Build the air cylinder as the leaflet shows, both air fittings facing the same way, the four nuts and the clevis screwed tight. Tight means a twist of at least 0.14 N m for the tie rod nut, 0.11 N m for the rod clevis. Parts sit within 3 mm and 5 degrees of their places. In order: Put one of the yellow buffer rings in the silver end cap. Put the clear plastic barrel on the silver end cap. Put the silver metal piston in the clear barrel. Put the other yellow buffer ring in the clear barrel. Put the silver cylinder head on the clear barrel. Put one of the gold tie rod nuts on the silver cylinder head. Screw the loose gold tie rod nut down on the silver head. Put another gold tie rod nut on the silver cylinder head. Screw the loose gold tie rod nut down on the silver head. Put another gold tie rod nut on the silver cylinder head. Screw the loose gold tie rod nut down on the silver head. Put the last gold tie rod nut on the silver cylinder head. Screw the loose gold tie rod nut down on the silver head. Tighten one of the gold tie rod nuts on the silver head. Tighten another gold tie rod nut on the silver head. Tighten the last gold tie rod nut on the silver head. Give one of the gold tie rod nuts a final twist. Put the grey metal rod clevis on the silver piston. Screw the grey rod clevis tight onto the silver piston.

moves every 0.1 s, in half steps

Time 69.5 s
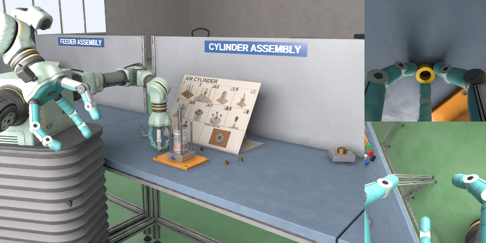C514 R450549433562575475431567529087t500449647i545525647m455525647e357543430 L476623634501600500589499545028t500522647i519489646m481489647e446557698

Lt500494499i496503500m504502500
Lt500496498i496503498m504502498
Lt500491496i490506495m511506495
Lt500487493i484509491m516509491
Lt500486494i484509491m516509491
Lt500487494
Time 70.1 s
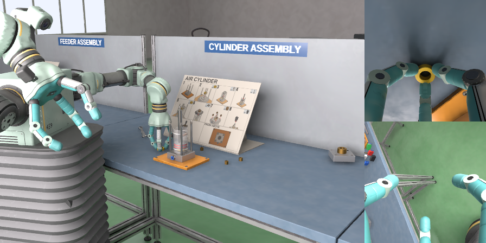C514 R450549433562575475431567529087t500449647i545525647m455525647e357543430 L476623634500600500589500545023t500520646i517490646m483490646e446557698

hold
hold
L496474500
L498442498
L504400490500496500500
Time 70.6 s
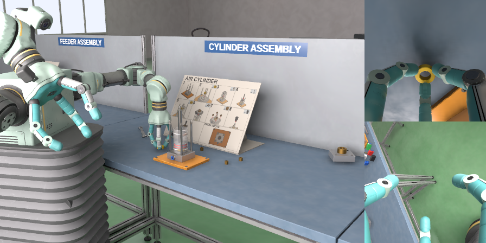C514 R450549433562575475431567529087t500449647i545525647m455525647e357543430 L476621634500600500589500545023t500520646i517490646m483490646e446556698

L510376482500492500500e516440482
L521356466500488500500e531430467
L529348453500484500500e543424449
L537348439500482500500e552418431
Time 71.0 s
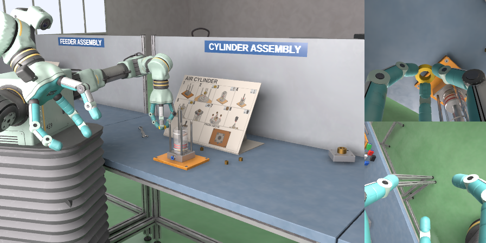C514 R450549434562575474431567529087t500449647i545525647m455525647e357543430 L479596629500600500586500551023t500520646i517490646m483490646e451545693

L544354429500482500500
L550362419500482500500
L554374409500484500500
L558404403500486500500
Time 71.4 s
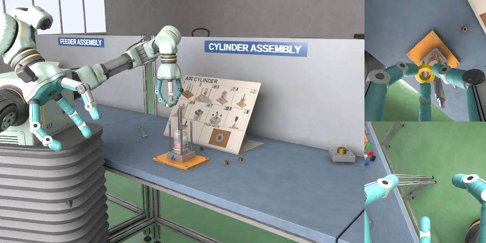C514 R450549433561575474431567529087t500449647i545525647m455525647e357543430 L488571615500600500580500560023t500520646i517490646m483490646e460529677

L558440407500488500500
L543490433500492500500
L525526463
L508534488
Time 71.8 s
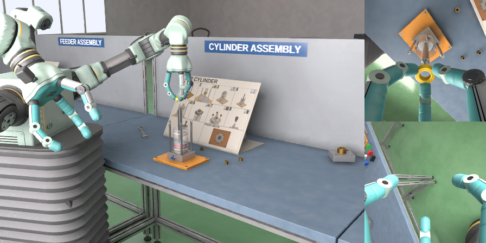C514 R450550433562575475431567529087t500449647i545525647m455525647e357543430 L496565602499600501577500564023t500520646i517490646m483490646e466524663

L500518500498498498500i484508492
hold
hold
L498500502
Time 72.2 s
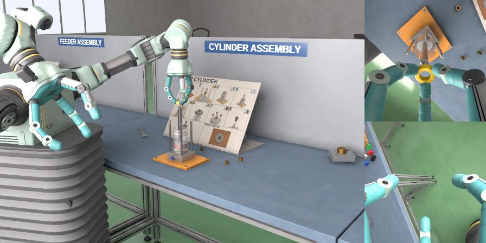C514 R450549434562575475431567529087t500449647i545525647m455525647e357543430 L497569601500600500576500565023t500520646i517490646m483490646e467526663

hold
hold
hold
L498500506
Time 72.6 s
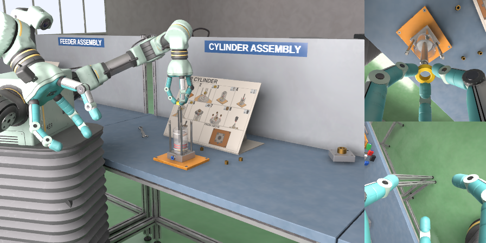C514 R450550433562575475431567529087t500449647i545525647m455525647e357543430 L497569601500600500576500565023t500520646i517490646m483490646e467526663

hold
hold
hold
L498510504
L496520504
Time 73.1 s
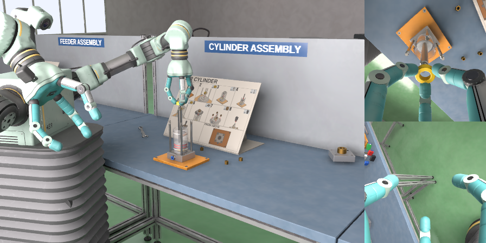C514 R450549433562575475431567529087t500449647i545525647m455525647e357543430 L497569601500600500576500565023t500520646i517490646m483490646e467527663

L496526506498500500500
L496524504
L496524504
L498520502
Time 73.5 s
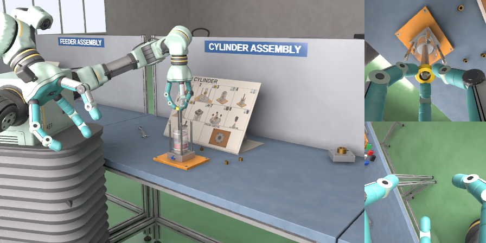C514 R450549433562575475431567529087t500449647i545525647m455525647e357543430 L497574602500600499576500565023t500520646i517490646m483490646e468530665

L498512502
hold
L498500502
hold
hold
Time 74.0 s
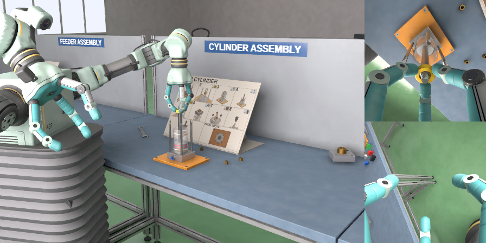C514 R450549433562575475431567529087t500449647i545525647m455525647e357543430 L497576602500600499576500565023t500520646i517490646m483490646e468532665

hold
hold
L498496502
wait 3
L498512502
L498524502
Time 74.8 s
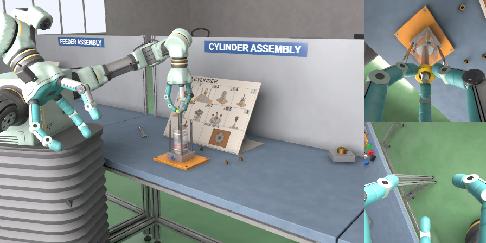C514 R450549433562575475431567529087t500449647i545525647m455525647e357543430 L497576602500600499576500565023t500520646i517490646m483490646e468532665

L498534502
L498532502
L498522502
hold
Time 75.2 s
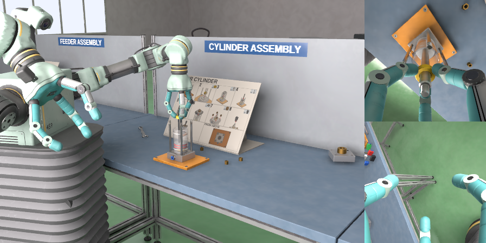C514 R450550433562575475431567529087t500449647i545525647m455525647e357543430 L496582602500600499576501565023t500520646i517490646m483490646e469536666

L498500502
hold
hold
Lt500494498i491504496m508505496
Lt500499500i499500500m501500500
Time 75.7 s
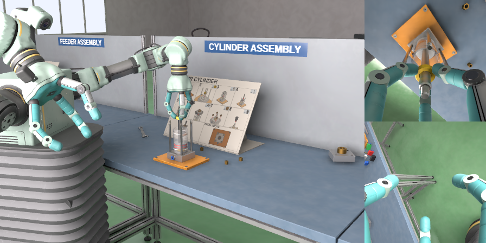C514 R450549433562575475431567529087t500449647i545525647m455525647e357543430 L496583602500600499576500565024t500520647i517489646m482490646e469536666

Lt500502500i501499500m499499500
Lt500503500i503499500m498499500
Lt500504499i503498499m497498499
Lt500504500i504498500m496498500
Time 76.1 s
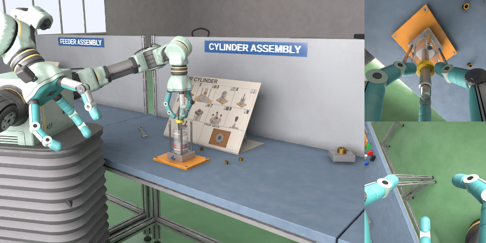C514 R450549433562575475431567529087t500449647i545525647m455525647e357543430 L496583602500600499576501565030t500523647i519488646m480489646e469536666

hold
Lt500502500
hold
Lt500501500i501500500
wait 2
L498488502
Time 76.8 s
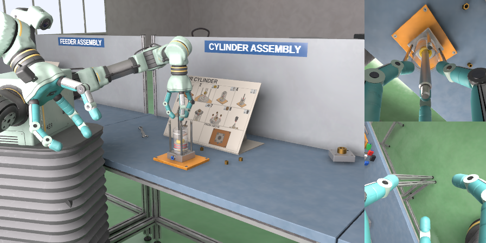C514 R450549433562575475431567529087t500449647i545525647m455525647e357543430 L496583602500600499576500565037t500527646i523487646m477487646e469536666

L498468502
L498448502
L498436502
L498444502
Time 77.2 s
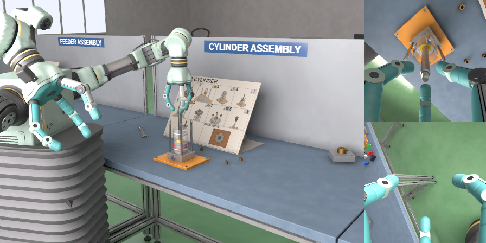C514 R450549433562575475431567529087t500449647i545525647m455525647e357543430 L497574602500600499576500565037t500527646i523487646m477487646e468531665

L498464502
hold
hold
hold
L498472502
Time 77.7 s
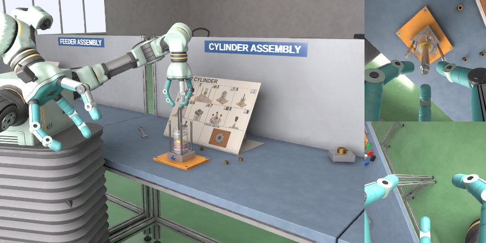C514 R450550433562575475431567529087t500449647i545525647m455525647e357543430 L497571602500600499576501565037t500527646i523487646m477487646e467528664

L498444502
L498428502
L498432504
L498456504
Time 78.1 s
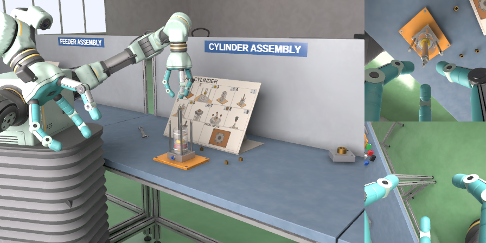C514 R450549433562575475431567529087t500449647i545525647m455525647e357543430 L497561602500600499576500565037t500527646i523487646m477487646e465522662

L498478502
hold
hold
hold
hold
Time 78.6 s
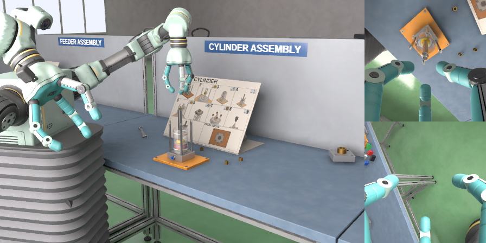C514 R450550433562575475431567529087t500449647i545525647m455525647e357543430 L497559602500600499576501565037t500527646i523487646m477487646e465520662

B505498499
B514495496
B523491493
B532487491
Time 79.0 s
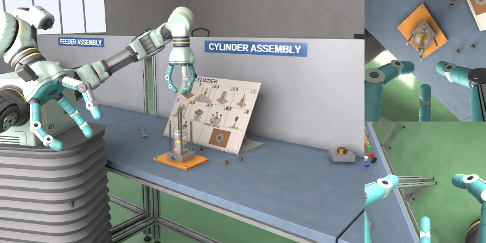C514 R452549430561574474432567529087t500449647i545525647m455525647e361543427 L501558598500600499577500564037t500527646i523487646m477487646e471520657

B540484489
B547481487
B551480486
B554479485
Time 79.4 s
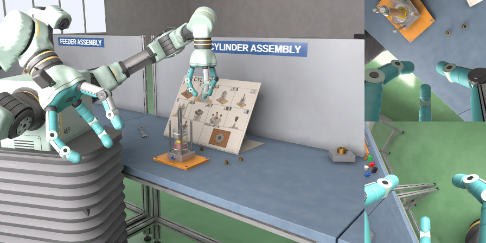C514 R465550414560575472433567532087t500449647i545525647m455525647e372543416 L519559580500600499579501561037t500527646i523487646m477487646e491520642

B554478484
B554478484
B551479486
B547481487
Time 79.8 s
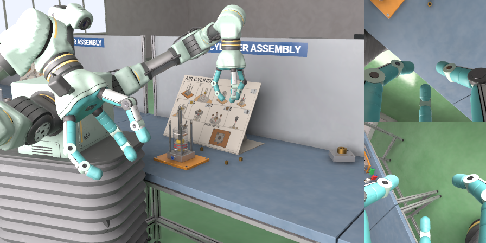C514 R478550396559575469434567535087t500449647i545525647m455525647e385543401 L540559559500600499582500558037t500527646i523487646m477487646e514520622

B541484489
B533487490
B524490493
B515494496
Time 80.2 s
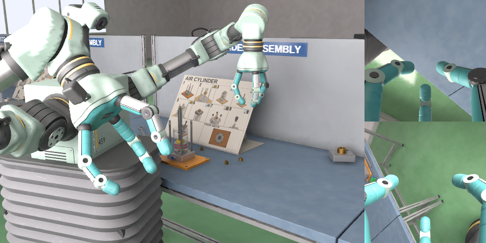C514 R485550383558575467435566537087t500449647i545525647m455525647e393543392 L552559544500600499583501555037t500527646i523487646m477487646e528520609

B507498498
B507498498
B513496496
B523494494
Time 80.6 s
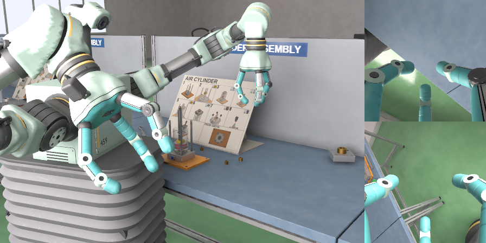C514 R486548382558574466436567537087t500449647i545525647m455525647e395543389 L554558542501600499584500555037t500527646i523487646m477487646e532520605

B532492492
B540489490
B546487488
B551486486
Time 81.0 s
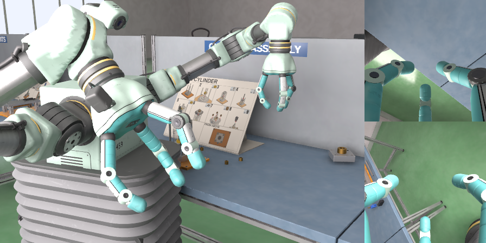C514 R495550371557575465436566539087t500449647i545525647m455525647e405543380 L568559530500600499585501552037t500527646i523487646m477487646e548520591

L494494504 B553485485
B554485485
B554485486
B552485487
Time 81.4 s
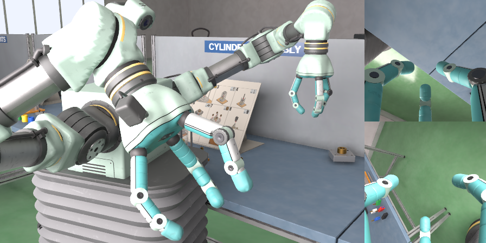C514 R509550351555575463438567542087t500449647i545525647m455525647e417543367 L589559507500600499588500548037t500527646i523487646m477487646e570520572

B548486487
B542488488
B536491490
B528493493
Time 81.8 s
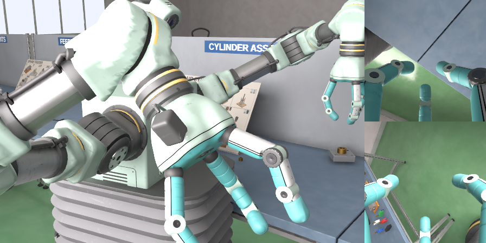C514 R518550337554575461440566544087t500449647i545525647m455525647e427544356 L603559489500600499589500545037t500527646i523487646m477487646e586520556

B519495495
B509497498
hold
hold
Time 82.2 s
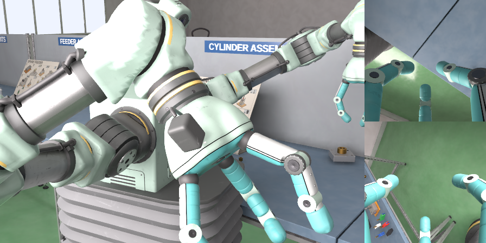C514 R521550333553575460440567545087t500449647i545525647m455525647e430544353 L607559485500600499590501544037t500527646i523487646m477487646e591520552

hold
hold
hold
hold
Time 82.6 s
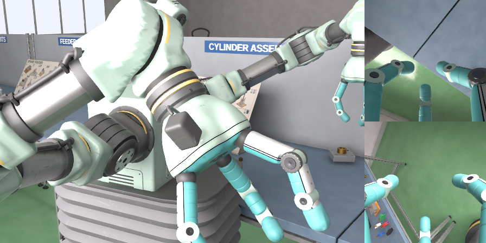C514 R520550333553575460440567545087t500449647i545525647m455525647e430543353 L607559485500600499590500544037t500527646i523487646m477487646e591520551

hold
hold
R498496504 L509502532500508500500t500504500i504498500m496497500
L523508565500520500500
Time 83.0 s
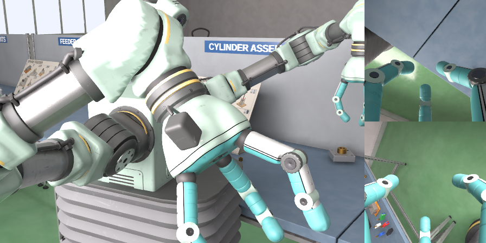C514 R520549333554575460440567545087t500449647i545525647m455525647e430543353 L607559486500600499590500543038t500527647i523486646m477487646e591520552

L538518605500536500500
L545526633500548500500
L549534647500562500500
L551538651500570498500
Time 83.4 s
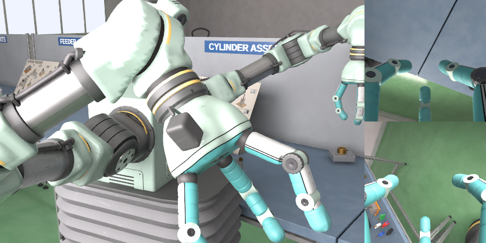C514 R521550333553575460440567545087t500449647i545525647m455525647e430543353 L615563507499600499598501518045t500531647i527485646m473484646e587523569

L551540651500580498500
L551542651500584498500
L551544649500590500500
L551546649502592498500
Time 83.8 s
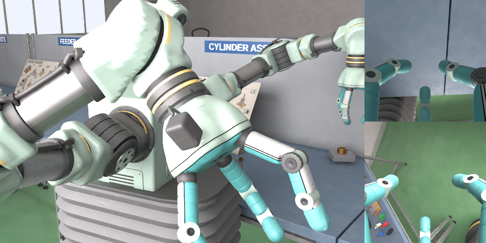C514 R520549333553575460440567545087t500449647i545525647m455525647e430543353 L624571533500600499595500468046t500531647i527485646m473484646e580529586

L551548647502594498500
L549550647502594498500
L549554645500592498500
L549556645500590498500
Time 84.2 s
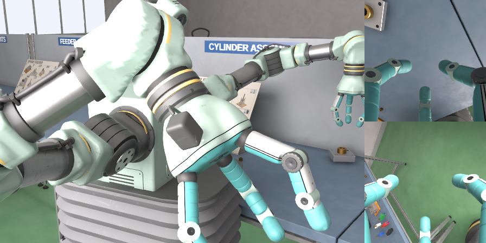C514 R521549334553575460440567545087t500449647i545525647m455525647e430543353 L633580559500600499563500422046t500531647i527485646m473484646e574535595

L549560643502584498500
L549564641502580498500e502538508
L545574635502572498500e516542498
L541580623502562498500
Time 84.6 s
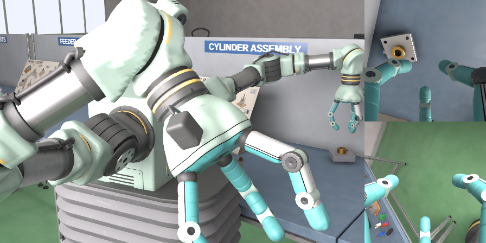C514 R521549334553575460440567545087t500449647i545525647m455525647e430543353 L641590582500600499524499403046t500531647i527485646m473484646e574542598

L530578593502546498500
L519568560502532498500
L509542528500518498500
L502518510
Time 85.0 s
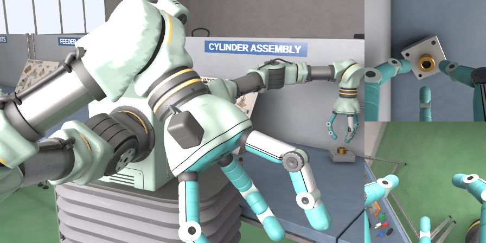C514 R521549334553575460440567545087t500449647i545525647m455525647e430543353 L647605598500600500496500400046t500531646i527485646m473484646e576547596

hold
hold
L498496500
L498500500
